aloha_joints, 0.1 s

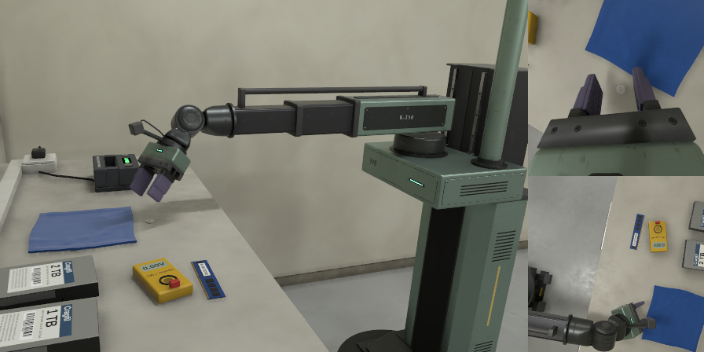R joints -2 138 138 26 -54 140, 831 93 76, 57 38 -73, 55 -83 0, 46. Torso joints 639. Camera 954 1099 422, -35 -89 -29, -93 35 4
[-0.035, 0.138, 0.138, 0.460, -0.944, 2.438, 0.48, 0.639]

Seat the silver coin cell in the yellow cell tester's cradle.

[-0.033, 0.137, 0.137, 0.476, -0.932, 2.427, 0.48, 0.611]
